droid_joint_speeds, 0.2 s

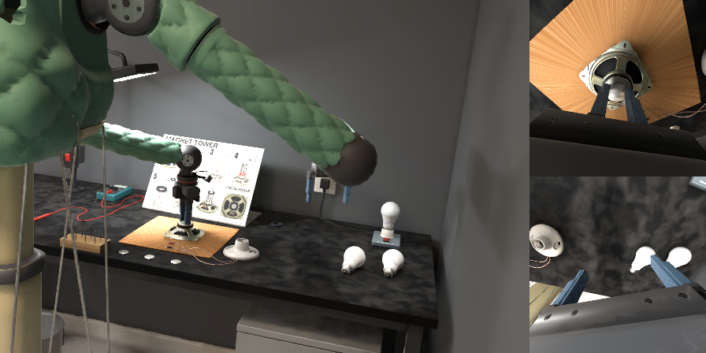R joints 12 57 -17 95 57 -90 -14, 672 -610 201, 0 0 -100, 47 -88 0, 110. L joints 52 11 -88 80 53 -79 27, 679 -148 59, 0 0 -100, -71 -70 0, 28. Torso joints 931. Base. Camera -1024 -777 659, 95 21 -23, 23 -97 8

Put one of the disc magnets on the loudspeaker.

[0.00, 0.00, 0.00, 0.00, 0.00, 0.00, 0.00, 0.00, 0.00, 0.00, 0.00, -0.01, 0.01, 0.00, -0.01, 0.61, 0.000, 0.000, 0.000, 0.00]
